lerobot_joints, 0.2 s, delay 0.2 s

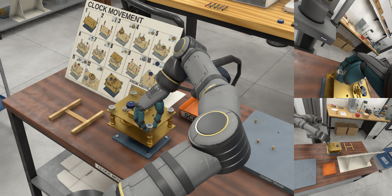R joints -146 -67 -95 84 -30 94 -98, 413 153 118, 0 0 -100, -84 55 0, 13, tips 13 25 105, 21 51 106, 6 51 106. Torso joints 531. Base. Camera -143 -296 702, 63 52 -57, 63 -78 -1
{"j1.pos": -145.9, "j2.pos": -67.0, "j3.pos": -94.6, "j4.pos": 83.8, "j5.pos": -29.8, "j6.pos": 93.6, "j7.pos": -98.0, "grip.pos": 16, "thumb_x.pos": 12.5, "thumb_y.pos": 25.4, "thumb_z.pos": 104.7, "index_x.pos": 20.9, "index_y.pos": 50.7, "index_z.pos": 105.6, "middle_x.pos": 5.5, "middle_y.pos": 50.6, "middle_z.pos": 105.9, "t1.pos": 530.9, "forward.pos": 0.0, "left.pos": 0.0, "turn_left.pos": 0.0}

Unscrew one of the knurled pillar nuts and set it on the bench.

{"j1.pos": -124.5, "j2.pos": -55.5, "j3.pos": -92.0, "j4.pos": 107.0, "j5.pos": -24.4, "j6.pos": 57.8, "j7.pos": -63.0, "grip.pos": 27, "thumb_x.pos": 12.3, "thumb_y.pos": 20.4, "thumb_z.pos": 104.7, "index_x.pos": 21.0, "index_y.pos": 57.1, "index_z.pos": 105.7, "middle_x.pos": 5.5, "middle_y.pos": 57.1, "middle_z.pos": 105.6, "t1.pos": 530.9, "forward.pos": -0.1, "left.pos": -0.1, "turn_left.pos": 0.0}
